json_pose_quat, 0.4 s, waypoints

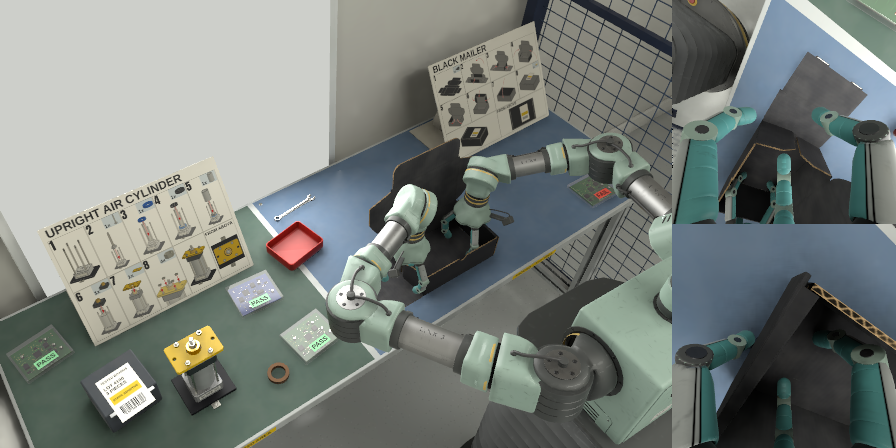R 560 -78 17, 0 1 -100, -8 100 1, 74, tips 0 -45 146, 39 22 146, -39 22 147. L 492 176 108, 1 -1 -100, 44 90 0, 72, tips 0 44 147, 38 -22 147, -38 -22 147. Base. Camera -206 805 1318, 56 -35 -75, -52 -86 2
{"right": {"position": [0.560, -0.078, 0.017], "rotation": [0.000, -0.039, 0.999, 0.007], "gripper": 0.074, "thumb": [0.000, -0.045, 0.146], "index": [0.039, 0.022, 0.146], "middle": [-0.039, 0.022, 0.147]}, "left": {"position": [0.492, 0.176, 0.108], "rotation": [0.004, 0.224, 0.974, -0.003], "gripper": 0.072, "thumb": [0.000, 0.044, 0.147], "index": [0.038, -0.022, 0.147], "middle": [-0.038, -0.022, 0.147]}, "base": [0.000, 0.000, 0.000]}

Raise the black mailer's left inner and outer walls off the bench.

{"right": {"position": [0.558, -0.077, 0.004], "rotation": [0.001, -0.040, 0.999, -0.001], "gripper": 0.080, "thumb": [0.000, -0.045, 0.147], "index": [0.038, 0.029, 0.148], "middle": [-0.042, 0.028, 0.148]}, "left": {"position": [0.506, 0.189, 0.098], "rotation": [0.001, 0.169, 0.985, -0.018], "gripper": 0.062, "thumb": [0.000, 0.037, 0.140], "index": [0.031, -0.018, 0.137], "middle": [-0.031, -0.018, 0.138]}}
